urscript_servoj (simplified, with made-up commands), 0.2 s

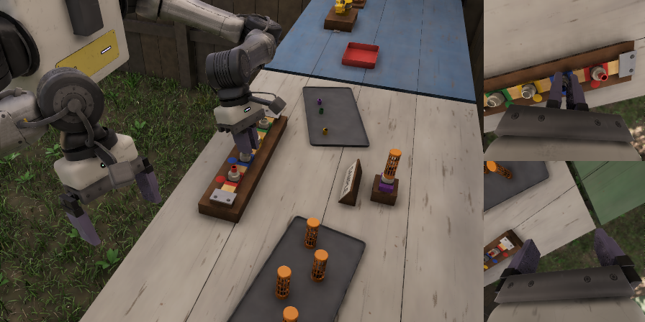R joints 87 77 -75 130 80 -94 -108, 419 -373 204, 29 -11 -95, -35 -94 0, 94. L joints 69 19 -76 111 -123 94 62, 477 -11 86, 30 -12 -95, -40 -92 0, 11. Torso joints 250. Camera 728 -689 628, -28 72 -63, 93 36 0
right: servoj([1.5125, 1.3445, -1.3020, 2.2682, 1.3970, -1.6483, -1.8936])
right: rq_move(0)
left: servoj([1.2122, 0.3326, -1.3328, 1.9354, -2.1472, 1.6482, 1.0792])
left: rq_move(225)
set_torso([0.250])

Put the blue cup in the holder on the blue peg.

left: servoj([1.2093, 0.3330, -1.3351, 1.9343, -2.1514, 1.6449, 1.0788])
left: rq_move(230)
